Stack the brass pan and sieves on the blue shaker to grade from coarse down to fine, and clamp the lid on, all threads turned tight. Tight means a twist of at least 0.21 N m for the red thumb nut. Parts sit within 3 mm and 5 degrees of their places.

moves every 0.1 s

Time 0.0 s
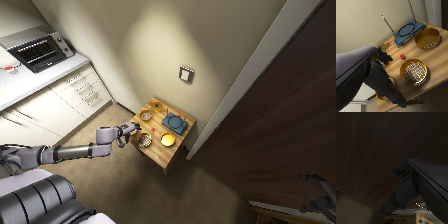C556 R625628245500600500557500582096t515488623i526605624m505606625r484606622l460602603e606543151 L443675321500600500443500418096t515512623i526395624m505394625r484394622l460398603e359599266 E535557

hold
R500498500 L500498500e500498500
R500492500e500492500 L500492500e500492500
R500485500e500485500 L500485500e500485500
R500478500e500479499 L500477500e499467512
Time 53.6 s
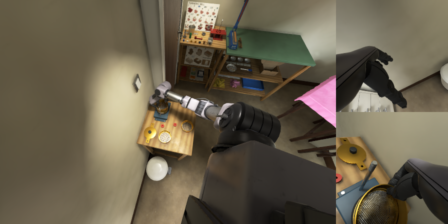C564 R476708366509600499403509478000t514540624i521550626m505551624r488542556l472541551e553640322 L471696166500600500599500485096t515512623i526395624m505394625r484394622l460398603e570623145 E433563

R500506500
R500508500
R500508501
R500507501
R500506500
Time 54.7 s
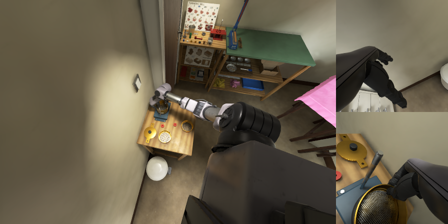C564 R476713366509600499403509478000t514538624i521552626m505551625r488542556l472541551e551640321 L471696166500600500599500485096t515512623i526395624m505394625r484394622l460398603e570623145 E433563

hold
Rt500501500i500501500m500501500
R500499500t500500499m500501500
R500497500t500496500i500505500m500505500
R500494500t501491500i501513501m500509500r500498505l500499504
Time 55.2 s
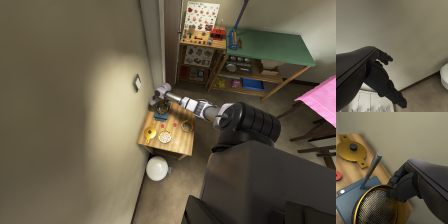C564 R476712366510600499403509478004t514536624i521555626m505555625r488542556l472541551e551640321 L471696166500600500599500485096t515512623i526395624m505394625r484394622l460398603e570623145 E433563

R500489500t501488500i501515501m500512501r500497506
R500482500i501511499m500510500r500497507l500499504
R499476498t500496500m500506500r500500506l500499504
R496474494i500501499m500503500l500499504
R489478485l500499504
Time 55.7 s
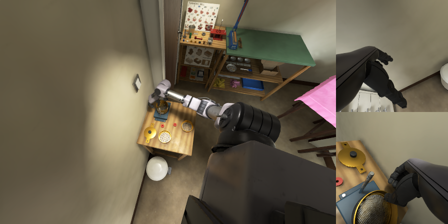C564 R475701364510600499403509478027t515526624i522568625m505567625r489540565l473539558e556639323 L471696166500600500599500485096t515512623i526395624m505394625r484394622l460398603e570623144 E433563

R483483475r500500501l500499503
R482491463500499500500
R485497456501498500500
R494506452501497499500
R503513451501496499500
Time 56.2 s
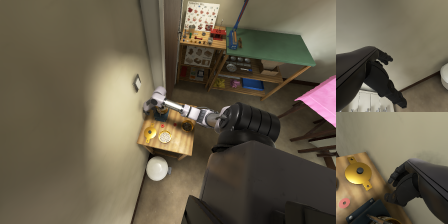C564 R469700344510599501404510475027t515526624i522568626m505567625r489540566l473538560e555646312 L471696166500600500599500485096t515512623i526395624m505394625r484394622l460398603e570623145 E433563

R511518450500496499500
R515521450501495499500
R517522451501495499500
R518522451501495500500
R518523453500495500500
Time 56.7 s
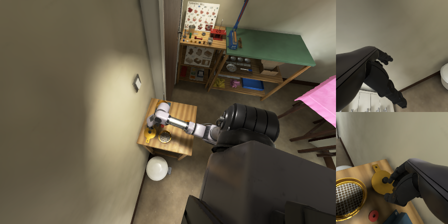C564 R477710319511599504406511467027t515526624i522568626m505567625r489540566l473538560e562653290 L471696166500600500599500485096t515512623i526395624m505394625r484394622l460398603e570623145 E433563

R517523456500495499500
R514521463500496499500
R512519469500497500500
R509515479500498500500
R506511486
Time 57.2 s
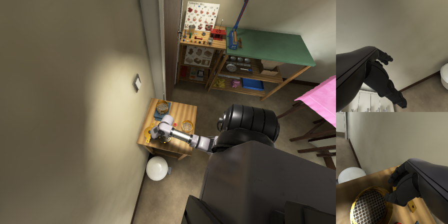C564 R483720303511599505408512462027t515526624i522568626m505567625r489540566l473538560e566654272 L471696166500600500599500485096t515512623i526395624m505394625r484394622l460398603e570623145 E433563

R502507493500499500500
R501503498
hold
hold
R500508500t500502500i500498500m500498500
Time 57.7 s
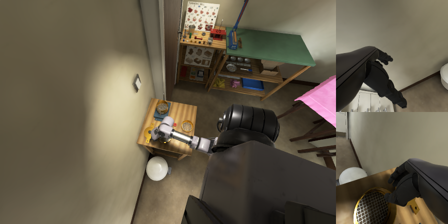C564 R484721302511599505409512461026t515526624i522568626m505567625r489540566l473538560e566654270 L471696166500600500599500485096t515512623i526395624m505394625r484394622l460398603e570623145 E433563

R500516500t500506500i499494500m500495500
R500520500
R500518500t500505500i499494500m500495500
R500514500t500505500i499494500m500495500
R500509500t500505500i499494500m500495500
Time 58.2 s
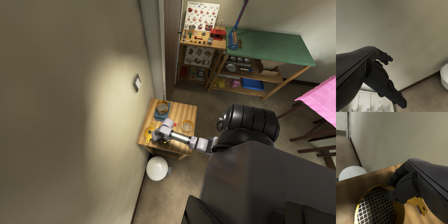C564 R484730302511599504409512461011t515533625i521559626m505560625r489540566l473538560e564654271 L471696166500600500599500485096t515512623i526395624m505394625r484394622l460398603e570623145 E433563

R500505500t500505500i499494500m500495500
Rt500505500i499493500m500495500
Rt500505500m500495500
Rt500505500i500497499m500495500
Rt500502499i500496498m500499499
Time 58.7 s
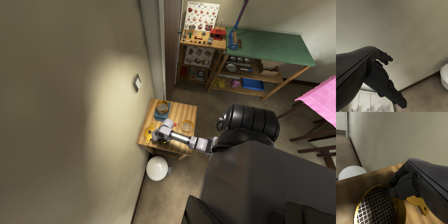C564 R484731302511599504409512461000t515539625i521553626m505553626r489540566l473538560e564654271 L471696166500600500599500485096t515512623i526395624m505394625r484394622l460398603e570623145 E433563

Rt502516494i499489496m500494496r500500499l500500498
Rt504530485i498482492m500487492r500500497
Rt506538477i498477489m500483489l500500497
R500499500t506537478m500484490r500500497
R500497500i498477489r500500497l500500498
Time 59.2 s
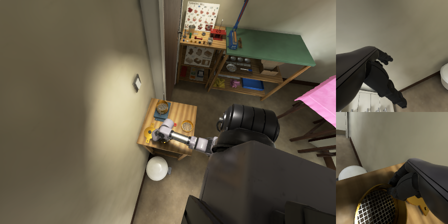C564 R484731302511599504409512461000t514541624i521552626m505552624r489540562l473538557e564654271 L471696166500600500599500485096t515512623i526395624m505394625r484394622l460398603e570623145 E433563

R500495500l500500498
R500491501r500500497l500500498
R501487502
R504482507500501500500m500484491r500501497l500501498
R508479513
